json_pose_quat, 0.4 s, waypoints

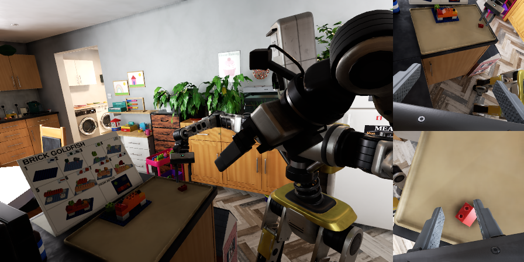R 328 -366 968, 23 39 -89, 87 -49 0, 46. L 457 171 1283, 1 -74 -68, -100 -5 3, 110. Base. Camera 703 417 1413, -49 -84 -25, -85 52 -7
{"right": {"position": [0.328, -0.366, 0.968], "rotation": [0.116, -0.840, -0.490, -0.203], "gripper": 0.046}, "left": {"position": [0.457, 0.171, 1.283], "rotation": [0.289, 0.666, -0.627, 0.281], "gripper": 0.110}, "base": [0.000, 0.000, 0.000]}

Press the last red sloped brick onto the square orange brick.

{"right": {"position": [0.329, -0.365, 0.968], "rotation": [0.176, -0.755, -0.588, -0.230]}}
